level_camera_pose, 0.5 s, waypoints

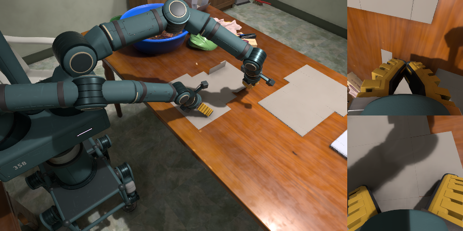R 120 785 745, 52 75 41, 62 0 -79, 87. L 350 729 822, 23 92 33, -77 38 -52, 0. Camera 793, 0 76 65, 100 0 0
R530696436552575541562500421087 L588682455523592533423538448000

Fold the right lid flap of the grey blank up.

R530698436552575541562500421087 L586690458522591535423538449000
